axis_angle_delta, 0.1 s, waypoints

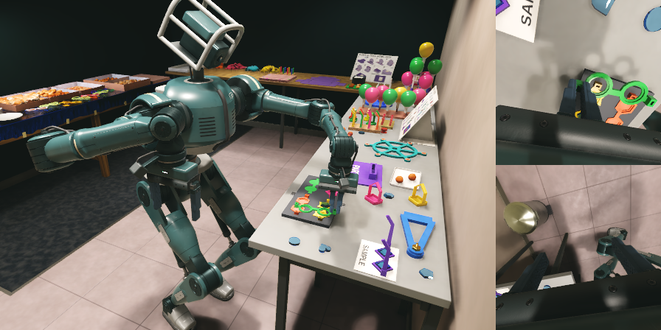R 356 -386 920, 0 0 -100, -97 -25 0, 100. L 550 71 781, 1 0 -100, -93 -36 -1, 9. Base. Camera 916 -796 1349, -58 70 -42, 77 64 1

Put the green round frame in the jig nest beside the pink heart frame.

right position: 0.0 0.0 0.1; rotation: -0.28 -0.31 0.91 0.5
left position: -4.5 3.7 1.6; rotation: 0.02 0.02 -1.00 30.4; gripper: 0.0
base: 0.0 0.0 0.0
